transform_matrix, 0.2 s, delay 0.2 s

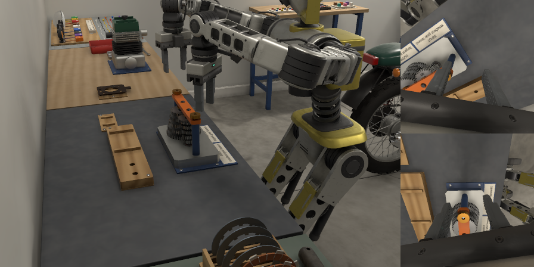R 421 -177 221, 0 0 -100, -97 -24 0, 52. L 413 171 220, 0 -1 -100, 67 74 0, 52. Base. Camera 710 1248 648, -23 -88 -42, -97 26 -1
right matrix: 0.241 -0.970 0.002 0.421 -0.970 -0.241 0.004 -0.177 -0.003 -0.003 -1.000 0.221; gripper: 0.052
left matrix: -0.738 0.675 0.000 0.413 0.675 0.738 -0.006 0.171 -0.004 -0.004 -1.000 0.220; gripper: 0.052
base: 0.000 0.000 0.000

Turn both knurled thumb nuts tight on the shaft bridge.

right matrix: 0.242 -0.970 0.000 0.421 -0.970 -0.242 0.001 -0.181 -0.001 -0.001 -1.000 0.222
left matrix: -0.739 0.674 -0.002 0.412 0.674 0.739 -0.003 0.175 -0.001 -0.003 -1.000 0.221
